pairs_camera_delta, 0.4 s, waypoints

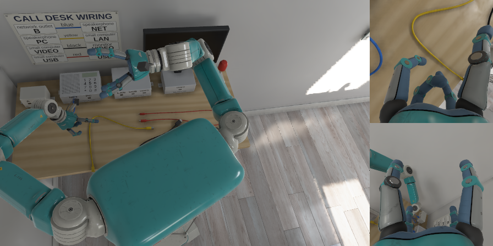R -220 -132 666, -95 24 -20, -30 -86 42, 126, tips 0 -73 123, 72 0 123, 0 72 123, -72 0 123. L -474 20 1162, 24 36 90, 95 -25 -16, 63, tips 0 94 111, 22 0 123, 0 17 79, -21 0 123. Base. Camera 1196, 15 -44 -89

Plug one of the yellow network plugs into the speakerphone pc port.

R: position x=+0 y=+0 z=+0 | L: position x=+14 y=+32 z=-11 rotation rx=-3.7 ry=+10.9 rz=+22.2 grip=-1 thumb thumb_x=+0 thumb_y=+0 thumb_z=+0 index index_x=+0 index_y=+0 index_z=+1 middle middle_x=+0 middle_y=+0 middle_z=+0 ring ring_x=+0 ring_y=+0 ring_z=+0 | base forward=+0 left=+0 turn_left=+0.0
